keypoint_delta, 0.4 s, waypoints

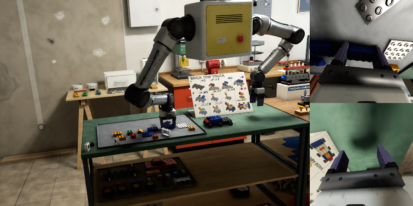R 634 514 1787, 0 100 0, 22 0 -98, 77. L 48 593 1649, 1 100 0, 98 -1 18, 63. Camera 1436, -1 26 97, 100 6 0

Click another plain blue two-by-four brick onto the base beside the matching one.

R500500500 L538472505490500486506499512
